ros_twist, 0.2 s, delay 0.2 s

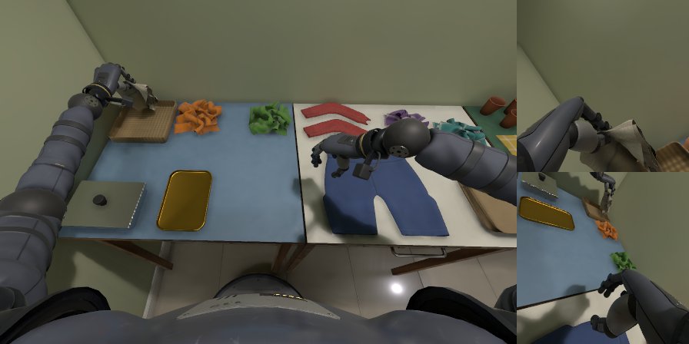R 450 -191 123, 0 0 -100, 71 70 0, 40, tips 15 19 124, 23 74 125, 6 74 125, -10 40 66, -21 39 60. L 786 449 165, 70 -1 -71, -71 1 -70, 0, tips 13 -36 125, 24 -47 125, 5 -52 126, -10 -43 56, -22 -42 51. Base. Head 0 57. Camera 120 0 615, 54 0 -84, 0 -100 0

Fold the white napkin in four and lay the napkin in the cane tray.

right_twist: {linear: {x: 0.000, y: 0.000, z: 0.000}, angular: {x: 0.00, y: 0.00, z: 0.00}}
right_gripper: {position: 0.040}
right_thumb: {thumb_x: 0.000, thumb_y: 0.000, thumb_z: 0.000}
right_index: {index_x: 0.000, index_y: 0.000, index_z: 0.000}
right_middle: {middle_x: 0.000, middle_y: 0.000, middle_z: 0.000}
right_ring: {ring_x: 0.000, ring_y: 0.000, ring_z: 0.000}
right_little: {little_x: 0.000, little_y: 0.000, little_z: 0.000}
left_twist: {linear: {x: 0.002, y: 0.002, z: -0.012}, angular: {x: 0.00, y: 0.00, z: 0.00}}
left_gripper: {position: 0.000}
left_thumb: {thumb_x: 0.000, thumb_y: 0.000, thumb_z: 0.000}
left_index: {index_x: 0.000, index_y: 0.000, index_z: 0.000}
left_middle: {middle_x: 0.000, middle_y: 0.000, middle_z: 0.000}
left_ring: {ring_x: 0.000, ring_y: 0.000, ring_z: 0.000}
left_little: {little_x: 0.000, little_y: 0.000, little_z: 0.000}
cmd_vel: {linear: {x: 0.000, y: 0.000}, angular: {z: 0.00}}
head: {pan: 0.00, tilt: 0.00}
